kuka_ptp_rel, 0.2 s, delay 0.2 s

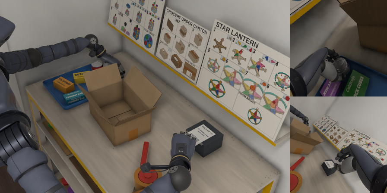R joints 20 58 -4 92 119 -56 -58, 563 -325 1062, 39 51 -77, 47 61 64, 11, tips 15 34 124, 21 60 126, 4 60 125, -13 60 122, -28 62 110. L joints 50 44 -38 51 86 -64 -39, 644 397 866, -9 -15 -98, -87 49 0, 55, tips 15 -12 124, 21 -82 125, 4 -81 125, -13 -82 121, -26 -82 111. Torso joints 721. Base. Camera 29 -1054 1993, 38 68 -62, 88 -48 0

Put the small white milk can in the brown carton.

R: GRIP(10.8)
L: GRIP(37.8)
L: SET_thumb({thumb_x 1.5, thumb_y -17.3, thumb_z -2.4})
L: SET_index({index_x 0.0, index_y 5.3, index_z -0.5})
L: SET_middle({middle_x 0.4, middle_y 1.2, middle_z -0.4})
L: SET_little({little_x 0.1, little_y 7.5, little_z -0.4})
